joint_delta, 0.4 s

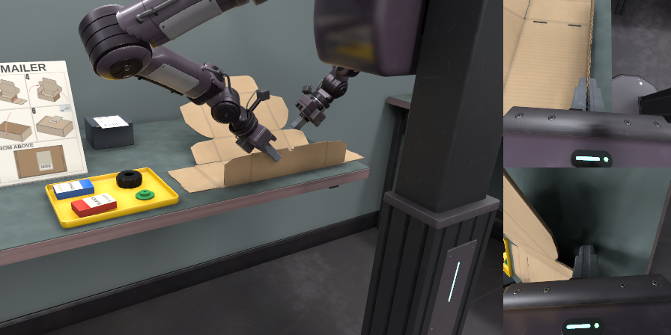R joints 59 41 -89 59 -38 26 103, 586 -183 31, 19 65 -74, 18 -76 -62, 0. L joints 37 55 -78 110 -36 -1 34, 345 38 63, 1 -71 -70, -100 -2 0, 3. Torso joints 795. Base. Camera -514 631 447, 79 -48 -37, -50 -86 4

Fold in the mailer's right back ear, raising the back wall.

R485582498641531448535500 L501499500499498499505497 B500500500
